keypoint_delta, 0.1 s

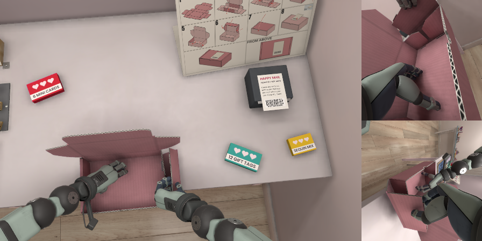R -20 869 53, 6 81 58, -99 14 -9, 3, tips 12 21 104, 17 36 103, 3 38 103, -10 40 103. L -194 972 76, 1 100 2, -73 2 -68, 78, tips 12 5 104, 18 -85 105, 3 -87 105, -11 -85 103. Base. Camera 1785, 1 97 26, 100 -1 0

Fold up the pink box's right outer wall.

R523503504502501499477500497t500497500i500510501m499508501r500504500 L497511498502499500496502494t501500500m500501501r500500500 B500500500
